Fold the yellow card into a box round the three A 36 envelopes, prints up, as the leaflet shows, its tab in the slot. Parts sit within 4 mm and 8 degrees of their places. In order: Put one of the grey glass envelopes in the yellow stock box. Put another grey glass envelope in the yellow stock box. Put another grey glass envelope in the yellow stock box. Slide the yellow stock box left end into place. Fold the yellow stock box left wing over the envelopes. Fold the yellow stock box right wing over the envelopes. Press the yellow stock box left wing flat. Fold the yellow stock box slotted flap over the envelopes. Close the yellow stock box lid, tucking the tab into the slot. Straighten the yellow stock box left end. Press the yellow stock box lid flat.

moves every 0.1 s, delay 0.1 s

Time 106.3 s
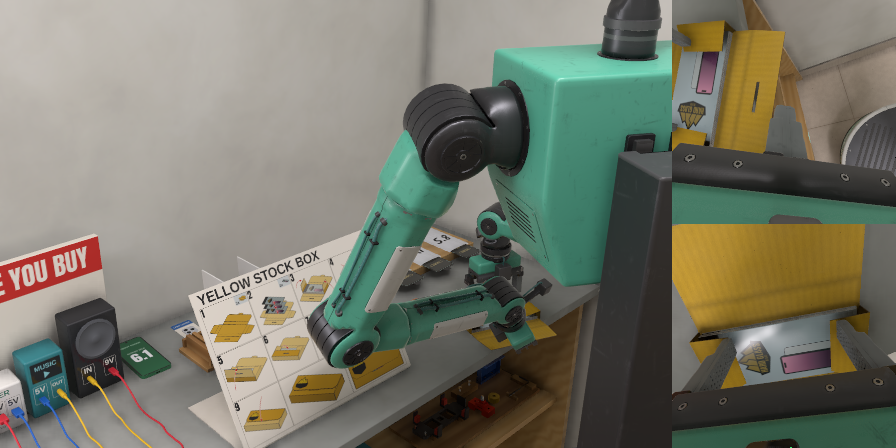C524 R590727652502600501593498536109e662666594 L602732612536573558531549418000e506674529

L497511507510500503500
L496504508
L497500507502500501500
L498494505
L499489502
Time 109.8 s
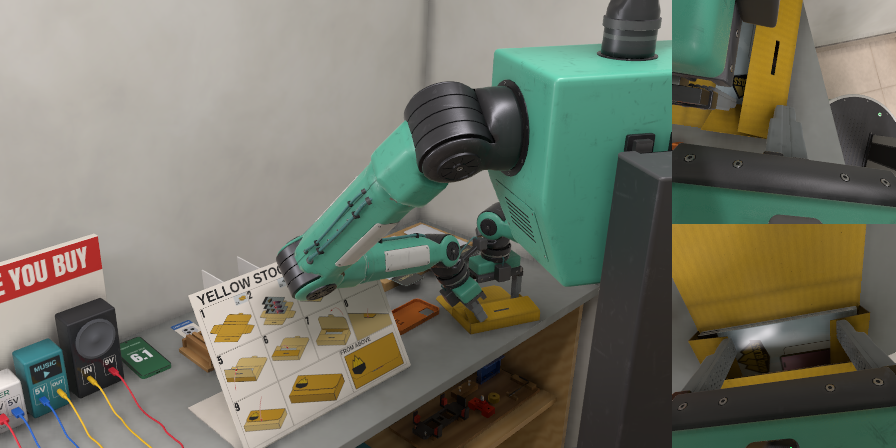C524 R590727653502600502593498536109e662666594 L582723631552584516534496406000e489654559

L500503501500499501500
hold
hold
R502497498
R501490499499499500489
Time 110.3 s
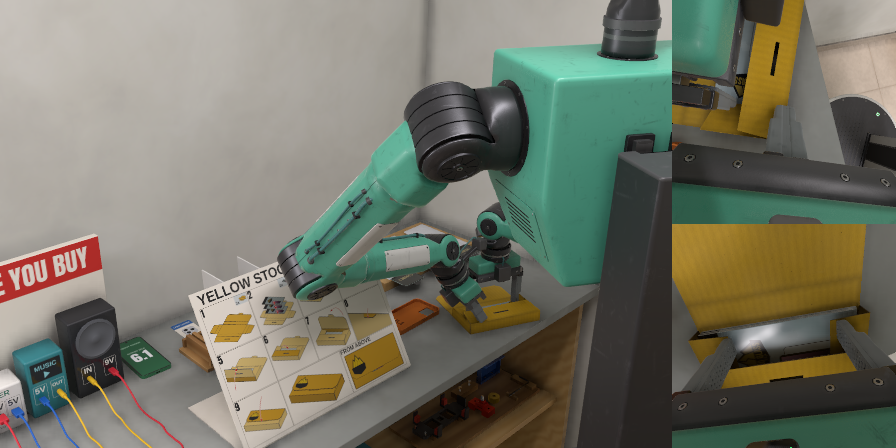C524 R590727652502600502593498536109e662666594 L582723631552584515534496406000e489654559

R497483507500500501500
R493479518501500501460 L500503499500500500500
R488484532502500501467
R484491544502501502470e470481525
R482500548502501502500
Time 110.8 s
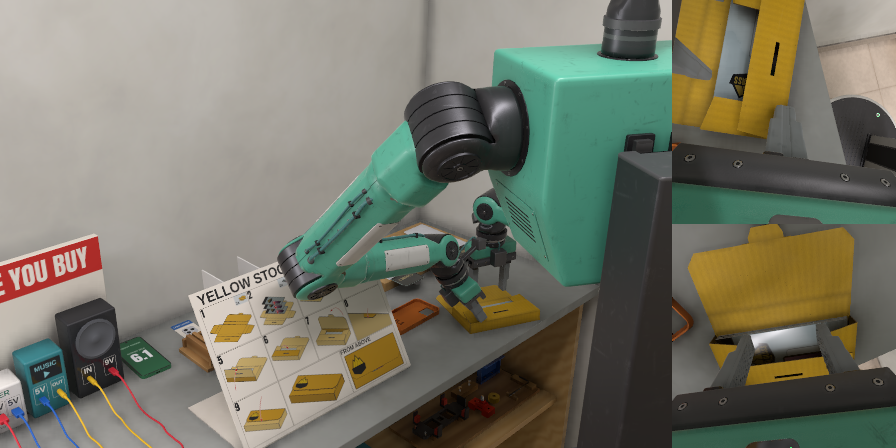C524 R586719663500600503593499536055e655660602 L582723631552584515534496406000e489654559

R483507546503501502500
R488512534
R493514521502500501500
R497509509502500501500
R500502502
